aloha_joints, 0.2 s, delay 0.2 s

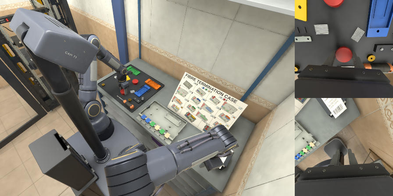R joints 12 -18 -13 114 -23 75 9, 241 -399 251, 0 0 -100, -50 -86 0, 26. L joints 9 29 -13 112 -22 35 -7, 398 332 31, -1 0 -100, -9 -100 0, 52. Torso joints 573. Base. Camera -74 -364 902, 48 44 -76, 69 -72 2
[0.150, 0.512, -0.234, 1.957, -0.391, 0.606, -0.124, 0.47, 0.216, -0.313, -0.233, 1.998, -0.401, 1.310, 0.160, 0.23, 0.573, 0.000, 0.000, 0.000]

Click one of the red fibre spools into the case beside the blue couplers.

[0.078, 0.363, -0.215, 1.944, -0.375, 0.787, -0.107, 0.39, 0.216, -0.313, -0.233, 1.998, -0.401, 1.310, 0.160, 0.23, 0.573, 0.000, 0.000, 0.001]
